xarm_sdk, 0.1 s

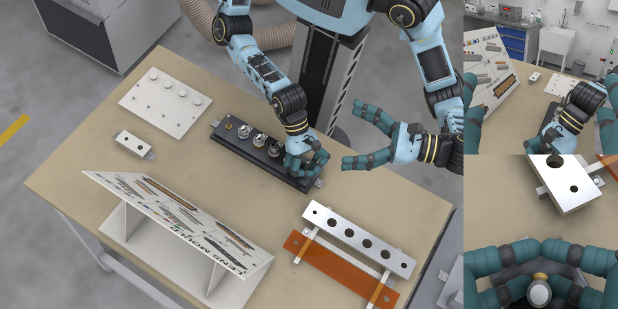R 399 236 44, 28 60 -75, 91 -41 1, 0, tips 19 -7 109, 19 7 109, -19 12 110, -19 -14 110. L 406 297 319, 35 -93 -13, -92 -36 14, 112, tips 19 66 131, 19 -66 131, -19 -66 131, -19 66 131. Base. Camera 992 407 1201, -39 -29 -87, -60 80 1
right.set_servo_cartesian([399.2, 235.6, 44.2, 179.1, -41.0, 66.5])
right.set_gripper_position(0)
right.move_thumb(18.6, -6.9, 108.8)
right.move_index(18.6, 7.4, 108.5)
right.move_middle(-18.6, 11.9, 110.1)
right.move_ring(-18.6, -14.5, 109.9)
left.set_servo_cartesian([405.6, 297.5, 318.8, 132.1, -79.0, -21.2])
left.set_gripper_position(850)
left.move_thumb(18.6, 66.1, 131.0)
left.move_index(18.6, -66.2, 131.0)
left.move_middle(-18.6, -66.2, 131.0)
left.move_ring(-18.6, 66.2, 131.0)
base.move(0.0, 0.0, 0.0)

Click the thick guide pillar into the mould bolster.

right.set_servo_cartesian([399.1, 235.6, 44.9, 179.1, -40.9, 66.5])
right.set_gripper_position(140)
right.move_thumb(18.6, -18.7, 108.8)
right.move_index(18.6, 18.5, 109.0)
right.move_middle(-18.6, 18.6, 109.0)
right.move_ring(-18.6, -19.1, 108.8)
left.set_servo_cartesian([405.5, 297.4, 318.7, 132.5, -79.1, -21.5])
base.move(-0.1, 0.0, 0.0)
